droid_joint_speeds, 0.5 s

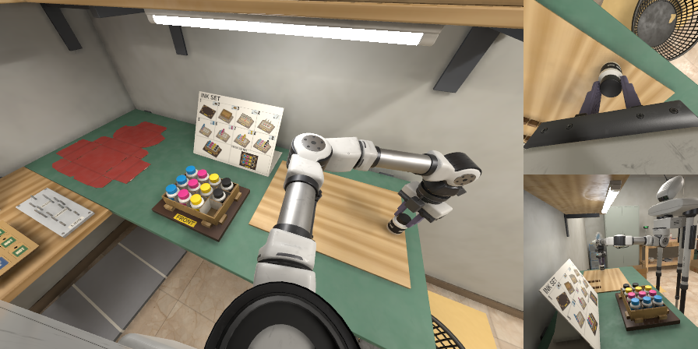R joints -5 95 95 89 85 85 -29, 674 -358 83, 0 1 -100, -82 -57 0, 35. Torso joints 629. Base. Head 14 46. Camera 249 19 621, 68 17 -72, 24 -97 0

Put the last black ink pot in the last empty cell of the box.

[-0.12, 0.25, -0.24, 0.07, -0.24, 0.23, 0.02, 0.73, 0.000, 0.000, 0.000, 0.000, 0.00, 0.00]
